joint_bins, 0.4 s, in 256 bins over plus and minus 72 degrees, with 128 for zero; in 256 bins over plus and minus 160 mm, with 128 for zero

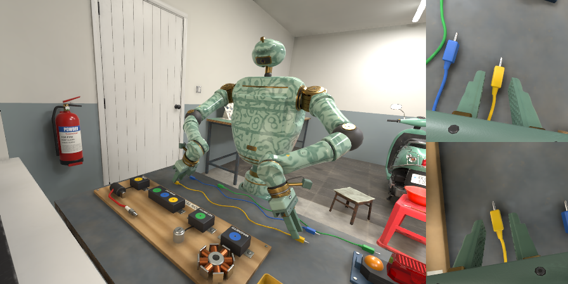R joints 69 10 -87 63 92 -128 8, 526 -165 29, 2 -53 -85, -100 -5 0, 31. L joints 69 39 -89 80 89 -116 -2, 499 363 27, -4 53 -85, 100 5 -2, 31. Torso joints 333. Base. Camera 1084 470 423, -76 -60 -24, -63 77 7

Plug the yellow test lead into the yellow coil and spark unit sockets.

127 128 128 125 125 132 125 72 126 128 128 126 125 131 126 72 128 128 128 128
